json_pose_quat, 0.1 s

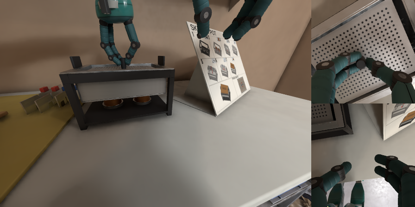R 375 -160 215, 20 0 -98, 0 -100 0, 40, tips 0 -29 145, 12 28 147, -12 28 147. L 538 14 161, 18 -5 -98, -43 -90 -3, 6, tips 0 11 145, 12 -11 147, -12 -12 146. Base. Camera 191 -17 176, 89 -17 -43, -19 -98 0
{"right": {"position": [0.375, -0.160, 0.215], "rotation": [0.000, 0.995, 0.001, 0.099], "gripper": 0.040, "thumb": [0.000, -0.029, 0.145], "index": [0.012, 0.028, 0.147], "middle": [-0.012, 0.028, 0.147]}, "left": {"position": [0.538, 0.014, 0.161], "rotation": [0.004, 0.971, -0.219, 0.092], "gripper": 0.006, "thumb": [0.000, 0.011, 0.145], "index": [0.012, -0.011, 0.147], "middle": [-0.012, -0.012, 0.146]}, "base": [0.000, 0.000, 0.000]}

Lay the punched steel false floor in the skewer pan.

{"right": {"position": [0.375, -0.160, 0.216], "index": [0.012, 0.028, 0.146]}, "left": {"position": [0.538, 0.014, 0.156], "rotation": [0.004, 0.971, -0.219, 0.093], "gripper": 0.000, "thumb": [0.000, -0.008, 0.136], "index": [0.012, 0.006, 0.139], "middle": [-0.012, 0.004, 0.139]}}
